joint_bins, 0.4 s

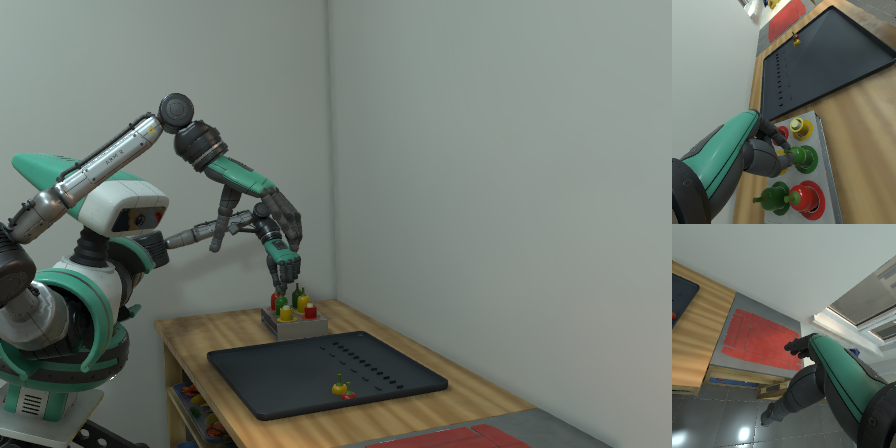R joints 22 119 34 92 115 -89 17, 458 -382 392, 0 0 -100, 100 0 0, 96, tips 15 -12 123, 21 106 124, 4 106 125, -13 107 122, -28 104 102. L joints 85 92 -56 71 123 -90 -72, 452 564 114, 2 0 -100, -58 82 -2, 0, tips 15 -37 124, 16 -56 126, 6 -44 68, -10 -42 61, -21 -40 55. Torso joints 129. Base. Camera 551 -1578 579, 3 99 -13, 100 -3 -3

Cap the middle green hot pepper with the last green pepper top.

128 128 128 128 128 128 128 255 128 128 128 128 128 128 128 128 128 128 128 128 128 128 128 128 128 128 128 128 128 128 10 128 132 128 128 124 128 128 128 128 128 128 128 128 128 128 128 128 128 128
